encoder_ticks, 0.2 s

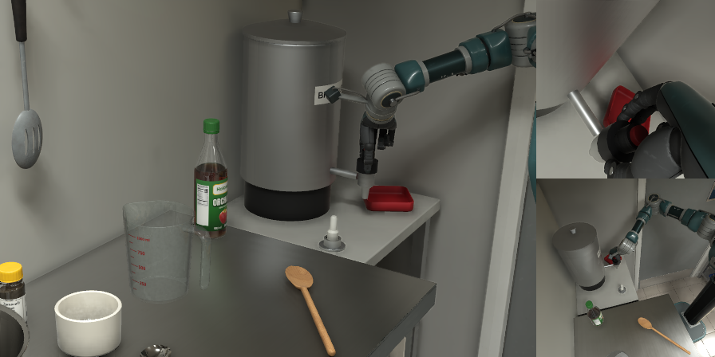R joints 93 67 -110 107 -128 88 -64, 510 -380 145, 0 1 -100, 35 -94 -1, 40, tips 16 19 124, 23 75 126, 6 74 125, -10 40 63, -21 40 57. Torso joints 783. Base. Camera -51 1382 776, 39 -86 -35, -91 -42 3
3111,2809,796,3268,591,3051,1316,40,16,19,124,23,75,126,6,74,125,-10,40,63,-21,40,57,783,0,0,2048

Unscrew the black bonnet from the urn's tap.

3117,2914,785,3327,516,2834,1023,25,16,37,120,22,65,124,6,67,123,-10,40,61,-21,40,55,784,0,0,2048
